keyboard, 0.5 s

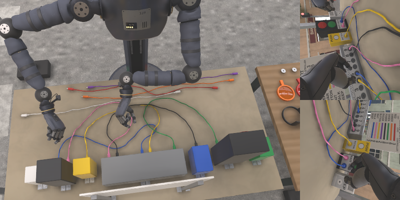R -437 1172 279, -36 59 -72, 90 0 -44, 11, tips 15 29 124, 15 65 126, 6 44 74, -10 40 66, -21 39 59. L -67 1167 361, 54 59 -60, 76 -4 64, 10, tips 15 -28 124, 15 -65 126, 7 -43 74, -10 -40 66, -21 -39 59. Base. Camera 1274, 2 92 39, 100 -2 0

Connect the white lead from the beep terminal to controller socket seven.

R> a57 r6 w46 k4 e20 l3 L> d86 w78 k1 q17 j1 x1
